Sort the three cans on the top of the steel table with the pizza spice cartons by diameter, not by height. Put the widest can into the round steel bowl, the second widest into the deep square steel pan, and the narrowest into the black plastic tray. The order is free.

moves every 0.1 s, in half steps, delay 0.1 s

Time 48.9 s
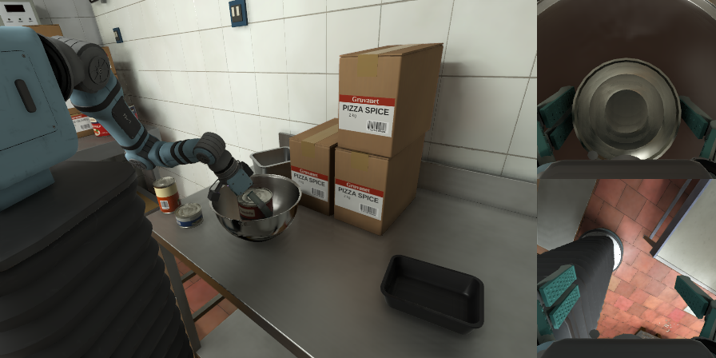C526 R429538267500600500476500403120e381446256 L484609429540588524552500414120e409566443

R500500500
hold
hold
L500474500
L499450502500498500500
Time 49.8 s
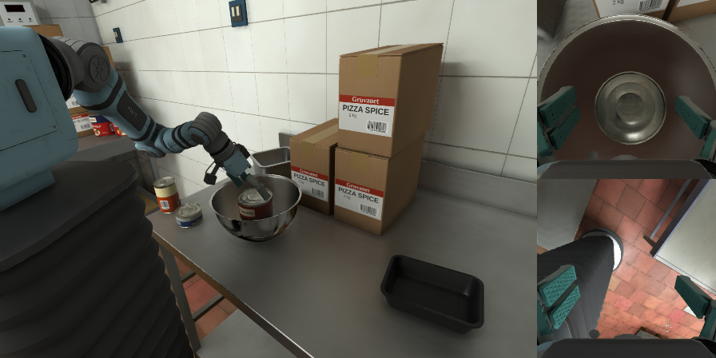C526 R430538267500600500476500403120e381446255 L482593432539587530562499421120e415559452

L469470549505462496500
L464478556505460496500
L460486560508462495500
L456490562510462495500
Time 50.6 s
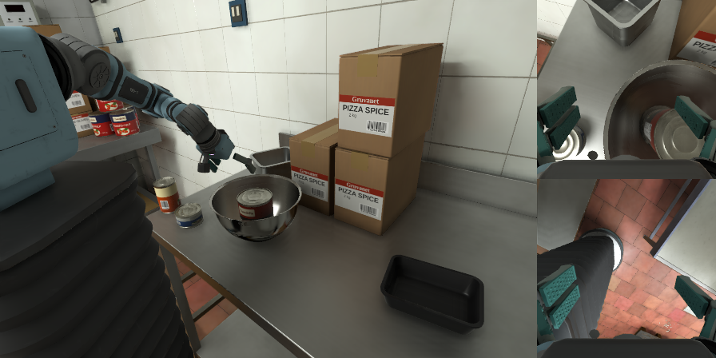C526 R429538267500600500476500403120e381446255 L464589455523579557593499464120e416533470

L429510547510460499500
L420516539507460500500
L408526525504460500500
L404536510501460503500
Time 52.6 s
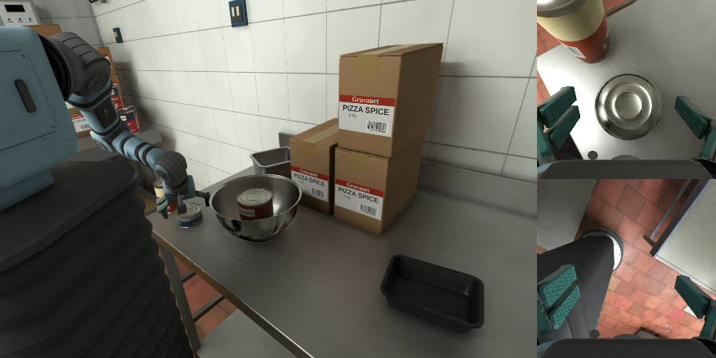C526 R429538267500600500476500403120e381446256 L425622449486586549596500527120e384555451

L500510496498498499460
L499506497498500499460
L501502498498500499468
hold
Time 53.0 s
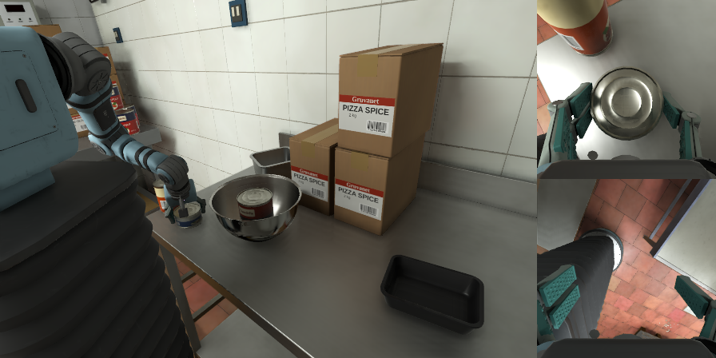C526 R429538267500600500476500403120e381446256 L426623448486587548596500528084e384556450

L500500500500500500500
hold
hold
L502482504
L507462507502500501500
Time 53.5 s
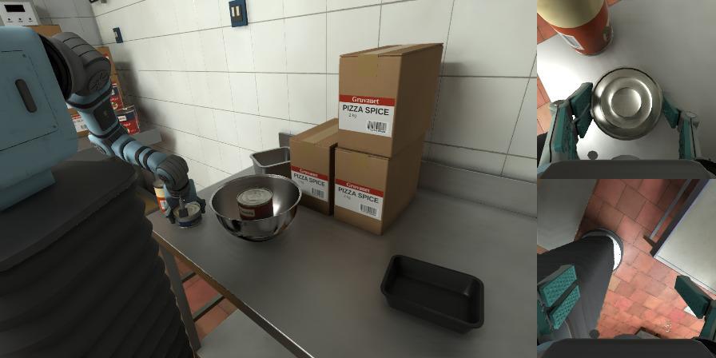C526 R429538267500600500476500403120e381446256 L426620449486587548596500528084e384555451

L520440520506502502500
L534428532510502504500
L553426543510502504500
L569432551510502504500
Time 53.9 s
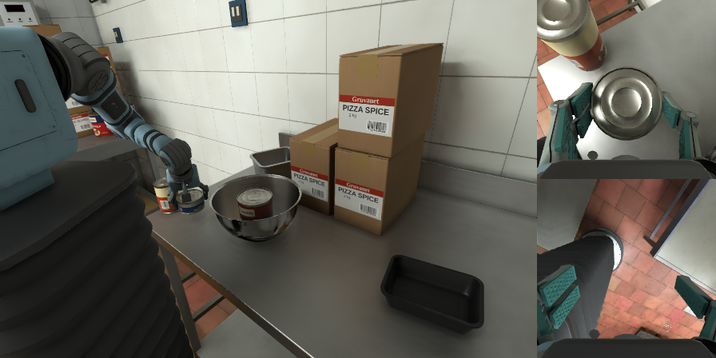C526 R429538267500600500476500403120e381446255 L434607456485584552596500526084e398544464

L580442556509500501500
L587452558507500500500
L588460559504500500500
L590464560504500500500
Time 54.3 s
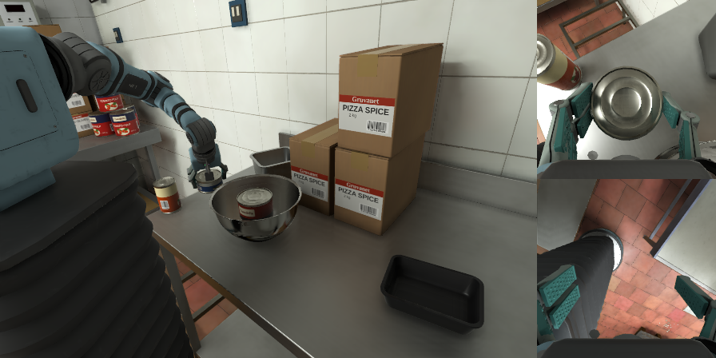C526 R430538267500600500476500403120e381446255 L451597468483582555596502527084e419525472

L589468562
L585470564
L583472570
L580474572
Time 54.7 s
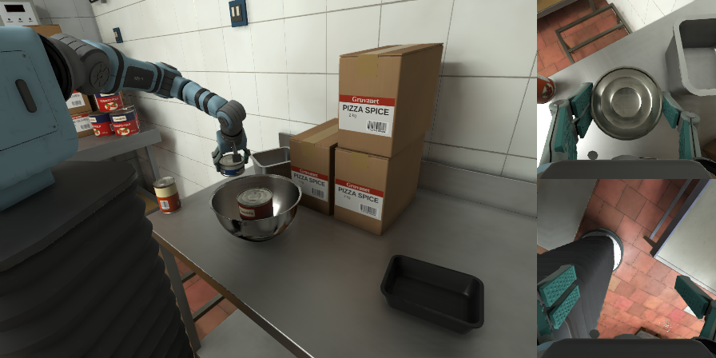C526 R429538267500600500476500403120e381446255 L467592480483582555596502528084e424525471

L578478578502504497500
L576480582500506496500
L573484582499510494500
L572486584496512495500
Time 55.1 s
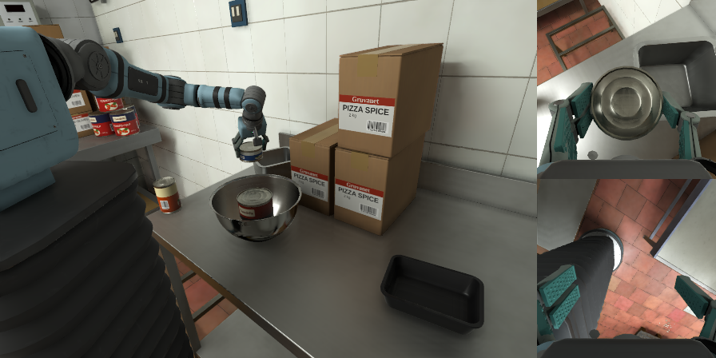C526 R430538267500600500476500403120e381446255 L484588499486584552597501525084e431534466

L571486579496516495500
L570484569498518496500
L563482554499520497500
L550484537499516497500
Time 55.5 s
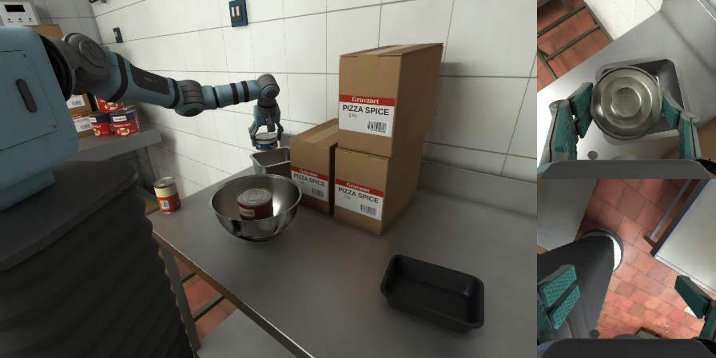C526 R430538268500600500476500403120e381446255 L495585512492587549599501515084e445535458

L531488518501512498500
hold
hold
hold
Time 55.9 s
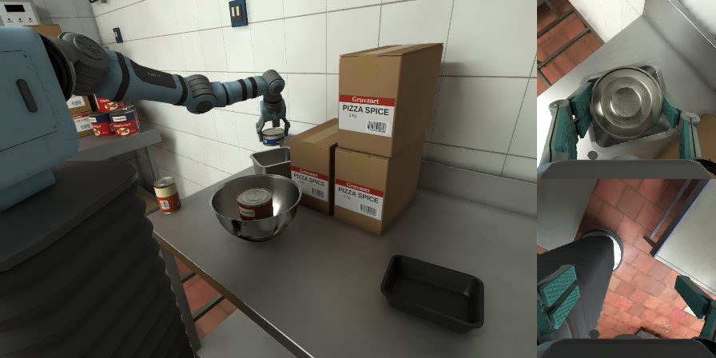C526 R430538267500600500476500403120e381446255 L499584514495587550599500510084e450533456

hold
hold
R501504498 L501502498
R499514497e500514500 L500512500e504512498
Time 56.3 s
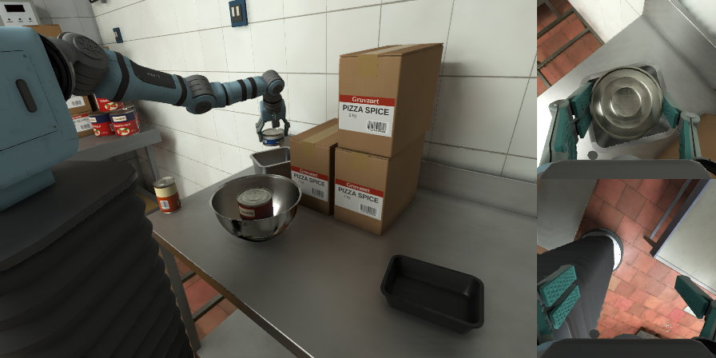C526 R430538267500600500476500403120e382446255 L499585514495587550599500510084e450533455

R498528499e498530499 L500526500e504528498
R497542501e498544499 L499540497e503542499
R498552499e505548496 L501550498e502546497
R498550499e504546498 L500548500e504546498
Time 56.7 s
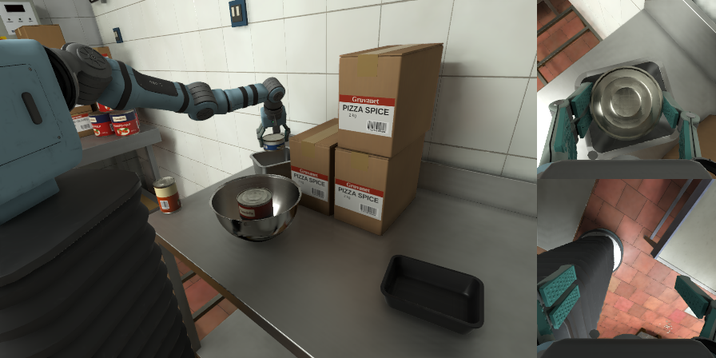C526 R429546267500600500476500403120e382454254 L499593514495587550599500510084e451540455

R500546500e500544500 L500542500e503542499
R500542500e499544502 L498540499e500544500
R498542499e497544501 L498540499e500544500
R498540499e496542502 L498536499e500542500
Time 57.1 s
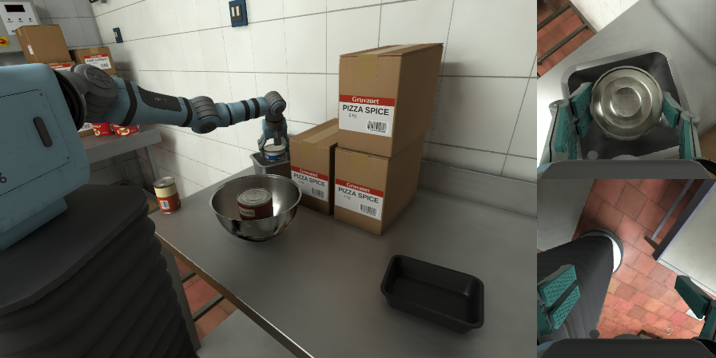C526 R430557267500600500476500403120e382463254 L499603515495587550599500510084e451549455

R498542499e499544502 L498538499e502542501
R498542499e500544500 L500540500e501544498
R499542497e498544499 L501540498e501542498
R499538497e498542503 L501536498e500542500
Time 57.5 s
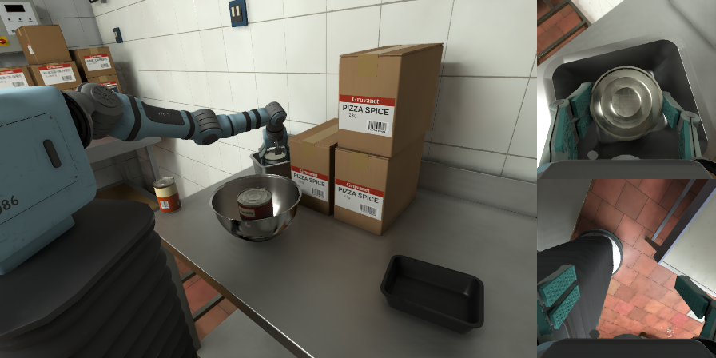C526 R430565267500600500476500403120e382472254 L499612514495587550599500510084e451558455

R500528500e492536509 L498526499e498538503
hold
R498502499
hold
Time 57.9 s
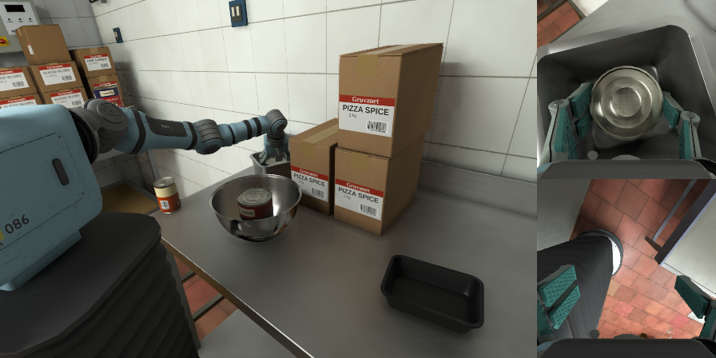C526 R430567267500600500476500403120e381476256 L499614515495587550599500510084e450563455

hold
hold
L499512502
L498526506500498500500
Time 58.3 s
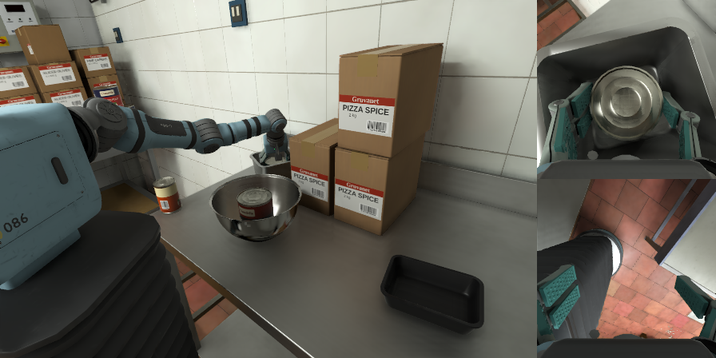C526 R430568267500600500476500403120e381476255 L499616515495587550599500510084e450563455

L500530504
L500526500
L500518500
L498514499
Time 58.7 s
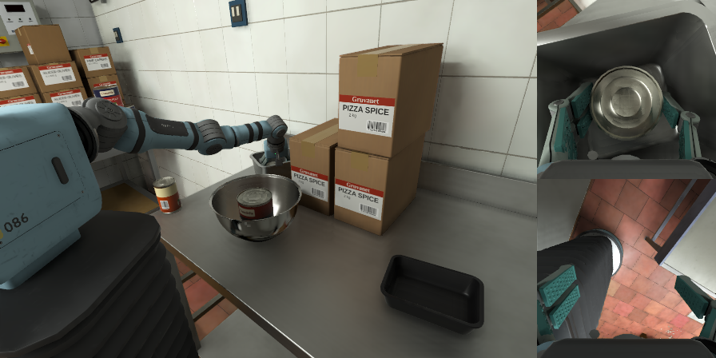C526 R430568267500600500476500403120e381476255 L499621516494587550599500511084e453563453

hold
L500504500500500500510
L500502500500500500507
hold
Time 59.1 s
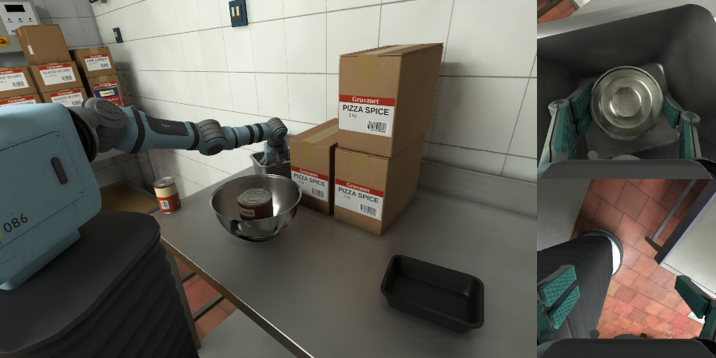C526 R429568267500600500476500403120e381476255 L499622515494587550599500511091e454563452

hold
hold
hold
R500496500 L500496500
R500486500e502486501 L500484500e500488500
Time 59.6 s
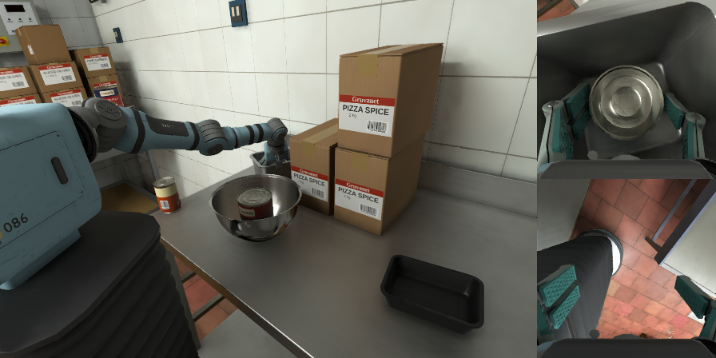C526 R429568267500600500476500403120e381476256 L499622515494587550599500511091e453563452

R500472500e501470498 L500470500e500470500
R500458500e501456498 L500456500e497458501
R498446499e497450505 L498446499e495456504
R498446499e495452504 L498448499e495456504
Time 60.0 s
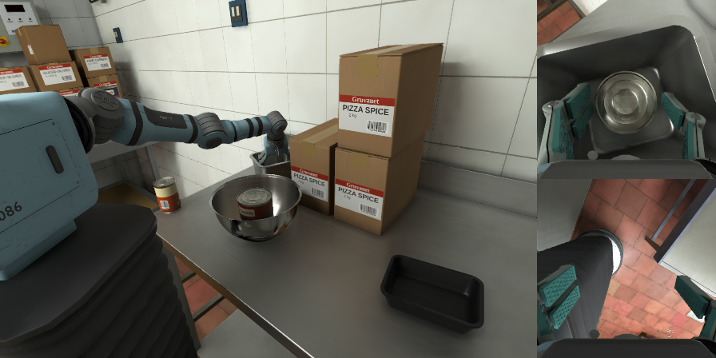C526 R430557267500600500476500403120e381468256 L499611515494587550599500511091e453556453

R499454502e500456500 L498454499e499456502
R500460500e504458498 L500460500e501456498
R500458500e503456499 L500456500e500456500
R500458500e501456498 L501458498e500458500
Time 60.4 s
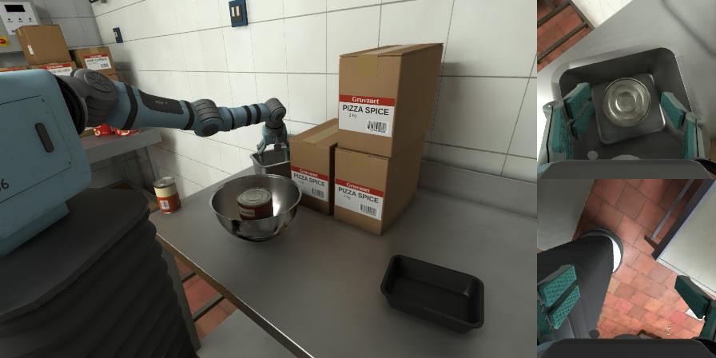C526 R430548267500600500476500403120e380459256 L499602516494587550599500511091e453547453

R500458500e501456498 L500458500e500458500
R500458500e501458498 L498460499e500458500
R500460500e502458497 L498458499e500458500
R500466500e506460494 L500464500e502458497
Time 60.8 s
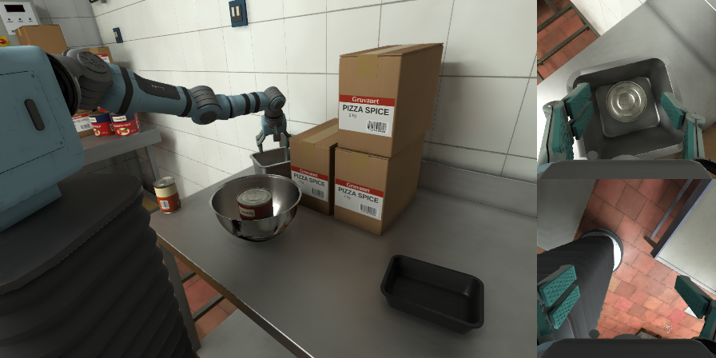C526 R430540267500600500476500403120e380450256 L499593515494587550599500511091e453538453

R500476500e508468491 L500476500e506464494
hold
hold
hold
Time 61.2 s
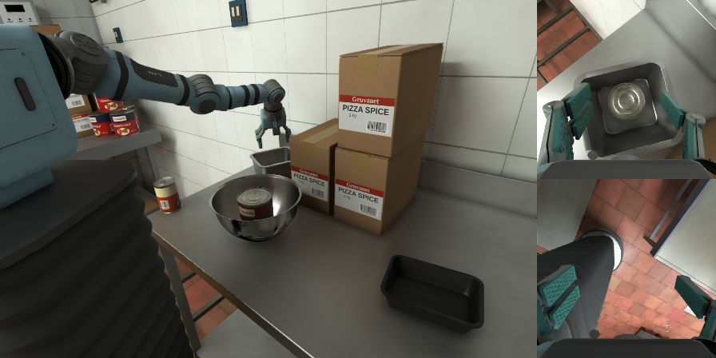C526 R430538267500600500476500403120e382446255 L499592515494587550599500511091e453533452

hold
hold
L475506484504492500500
L449516460511484502529
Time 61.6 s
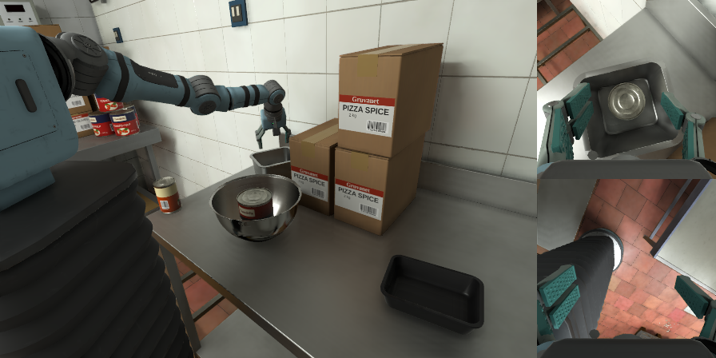C526 R430538267500600500476500403120e381446256 L497592514493586550599500513091e450536454

L426522441512480503500
L417520433512480503500
L410518426511482505500
L408516425508484505500
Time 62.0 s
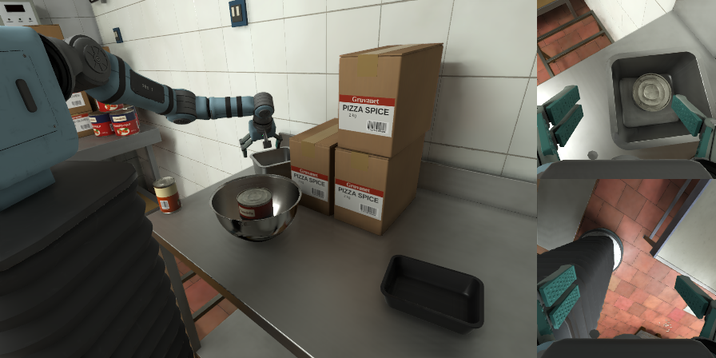C526 R429538267500600500476500403120e382446256 L480596499485579559596498526120e431541462

L411512427506486506500
L409508427506488506500
L409506430504492505500
L405504432503494507500
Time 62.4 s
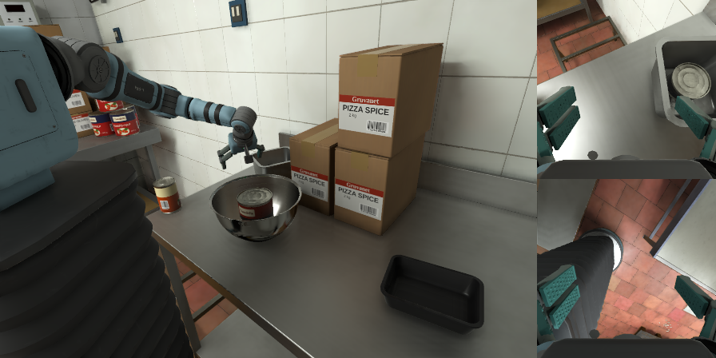C526 R430538267500600500476500403120e382446256 L465598486481576562595498531120e421536468

L403502436
R498500499 L401502439500496504500
L399504443500496504500
L400506448
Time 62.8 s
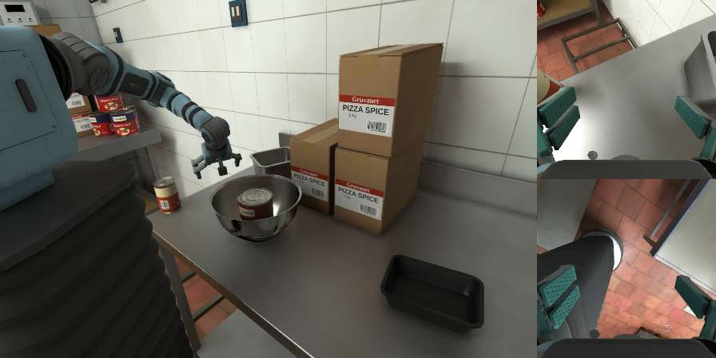C526 R429538267500600500476500403120e381446255 L443599472480575563595498532120e416528471

L400508455
L399508461
L411508472
L429508481
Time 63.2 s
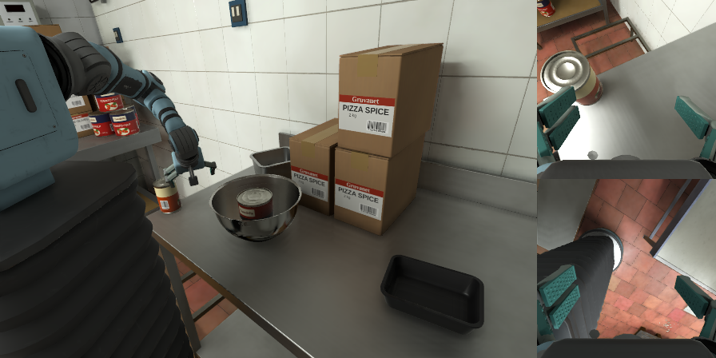C526 R430538267500600500476500403120e381446255 L426600465480575563595499532120e406529471

L459506490
L483502496501498503500
hold
hold
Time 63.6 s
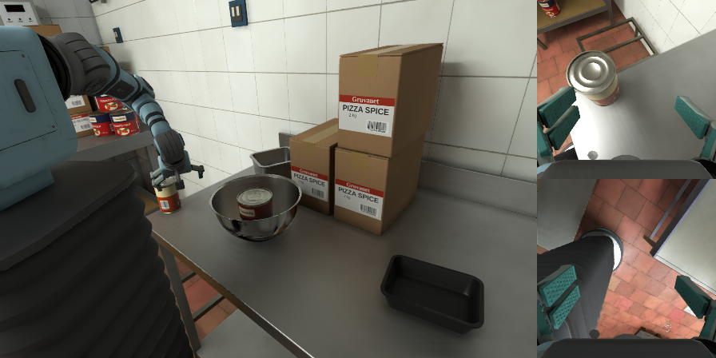C526 R429538267500600500476500403120e381446255 L421601463478575563594500533120e401531470

L481504500
L460508500502498501500
L446514503506498502500
L442518508508498503500
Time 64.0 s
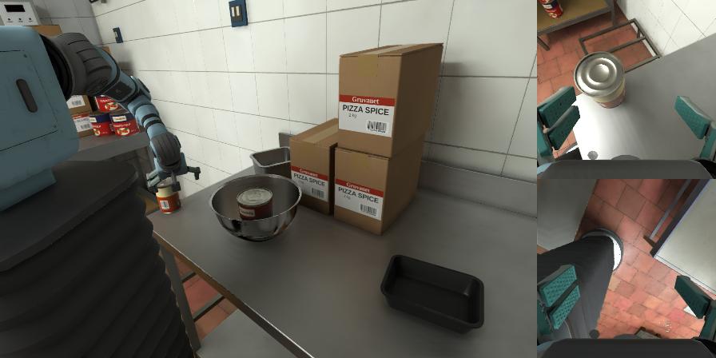C526 R430538267500600500476500403120e381446255 L413603464477573564594500534120e394533469

L446524518510498504500
L456528529511498505500
L467530533516500505500
L477528533516500505500
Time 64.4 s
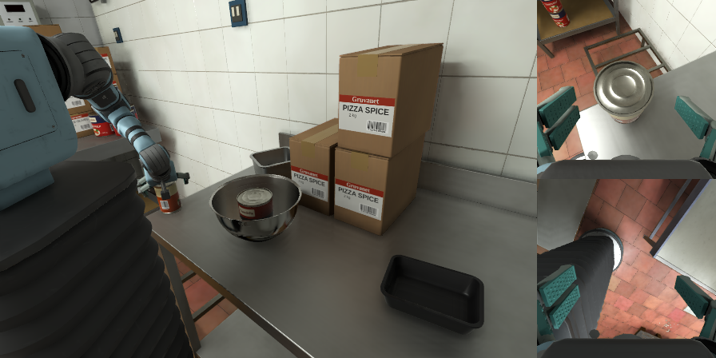C526 R429538267500600500476500403120e381446255 L405608469474567570594500535120e381538462

L485522524512500503500
L489516517508502503460
L494508510504502500460
L498504506502500501460
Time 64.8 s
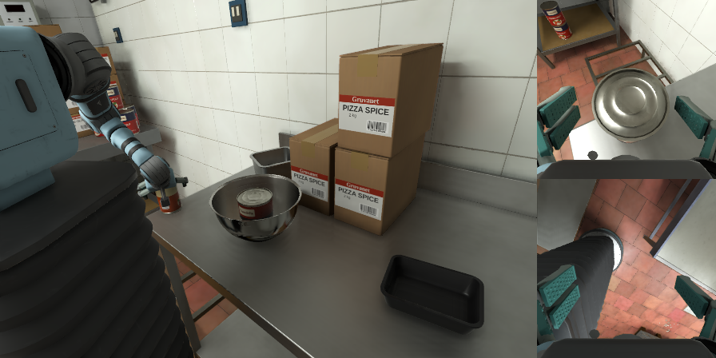C526 R429538267500600500476500403120e381446255 L402612473473562574594500534110e377542458

L502500501500500500460
L503500499500500500470
hold
hold
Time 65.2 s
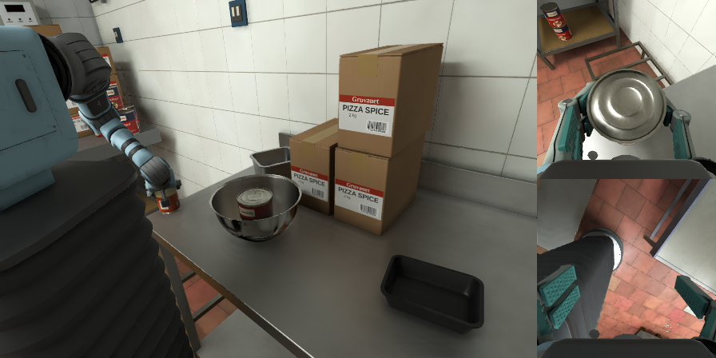C526 R429538267500600500476500403120e381446255 L402612473473561574594500535072e377542458

hold
hold
L506486502500504500500
L519472503500508500500
L550462508500516500500
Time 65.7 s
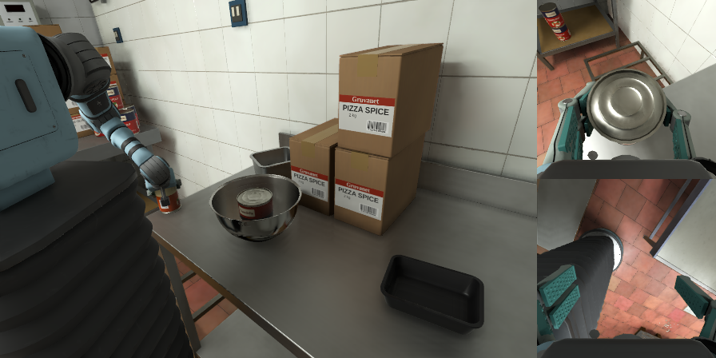C526 R429538267500600500476500403120e381446255 L404609473475562574595500532072e379540460

L576458511503526499500
L596456514504532500500
L603452514504532500500
L606452513506530499500
